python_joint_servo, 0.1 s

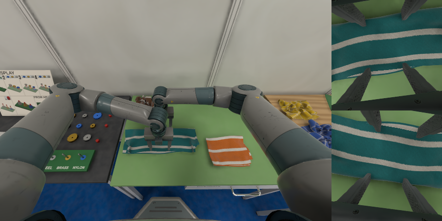R joints 74 13 -95 93 -106 83 82, 559 23 832, 0 -1 -100, -1 100 -1, 86. L joints 77 21 -104 121 69 -81 104, 430 32 833, 0 0 -100, 1 -100 0, 86. Torso joints 743. Base. Head 0 48. Camera 135 0 1466, 67 0 -75, 0 -100 0
right.servo_j([1.300, 0.220, -1.650, 1.628, -1.846, 1.457, 1.423])
right.gripper.move(0.086)
left.servo_j([1.342, 0.360, -1.810, 2.108, 1.212, -1.418, 1.816])
left.gripper.move(0.086)
torso.move(0.743)
base.move(0.000, 0.000, 0.000)
head.move(0.001, 0.838)

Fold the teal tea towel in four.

right.servo_j([1.288, 0.206, -1.655, 1.613, -1.858, 1.447, 1.425])
left.servo_j([1.329, 0.347, -1.816, 2.090, 1.197, -1.411, 1.814])
